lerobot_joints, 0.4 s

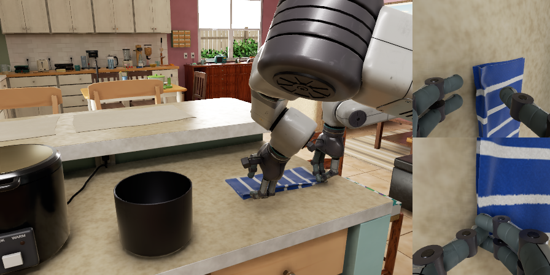R joints 97 2 -102 72 86 -76 72, 642 76 932, 15 0 -99, 99 0 15, 0, tips 0 -1 144, 12 2 146, -12 2 147. L joints -41 122 31 106 -108 36 48, 620 341 975, 63 0 -78, 77 -14 62, 38, tips 0 28 146, 12 -27 147, -12 -27 147. Torso joints 264. Camera -46 779 1341, 87 -39 -29, -41 -91 -2
{"right_j1.pos": 97.0, "right_j2.pos": 1.8, "right_j3.pos": -102.1, "right_j4.pos": 72.4, "right_j5.pos": 85.8, "right_j6.pos": -75.8, "right_j7.pos": 72.0, "right_grip.pos": 0, "right_thumb_x.pos": 0.0, "right_thumb_y.pos": -1.0, "right_thumb_z.pos": 144.4, "right_index_x.pos": 11.5, "right_index_y.pos": 2.1, "right_index_z.pos": 146.4, "right_middle_x.pos": -11.5, "right_middle_y.pos": 2.1, "right_middle_z.pos": 146.5, "left_j1.pos": -40.7, "left_j2.pos": 122.5, "left_j3.pos": 30.9, "left_j4.pos": 105.7, "left_j5.pos": -108.3, "left_j6.pos": 36.4, "left_j7.pos": 48.3, "left_grip.pos": 30, "left_thumb_x.pos": 0.0, "left_thumb_y.pos": 28.2, "left_thumb_z.pos": 145.7, "left_index_x.pos": 11.5, "left_index_y.pos": -27.0, "left_index_z.pos": 146.8, "left_middle_x.pos": -11.5, "left_middle_y.pos": -27.1, "left_middle_z.pos": 146.9, "t1.pos": 263.6}

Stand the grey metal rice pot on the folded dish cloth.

{"right_j1.pos": 97.2, "right_j2.pos": 2.0, "right_j3.pos": -101.9, "right_j4.pos": 72.9, "right_j5.pos": 85.9, "right_j6.pos": -76.1, "right_j7.pos": 72.3, "right_grip.pos": 20, "right_thumb_x.pos": 0.0, "right_thumb_y.pos": -26.7, "right_thumb_z.pos": 145.5, "right_index_x.pos": 11.5, "right_index_y.pos": 21.5, "right_index_z.pos": 146.4, "right_middle_x.pos": -11.5, "right_middle_y.pos": 21.4, "right_middle_z.pos": 146.5, "left_j1.pos": -36.2, "left_j2.pos": 119.1, "left_j3.pos": 28.5, "left_j4.pos": 106.1, "left_j5.pos": -102.5, "left_j6.pos": 37.4, "left_j7.pos": 35.5, "left_grip.pos": 30, "left_thumb_x.pos": 0.0, "left_thumb_y.pos": 28.9, "left_thumb_z.pos": 145.8, "left_index_x.pos": 11.5, "left_index_y.pos": -27.6, "left_index_z.pos": 146.4, "left_middle_x.pos": -11.5, "left_middle_y.pos": -27.0, "left_middle_z.pos": 146.9, "t1.pos": 263.6}
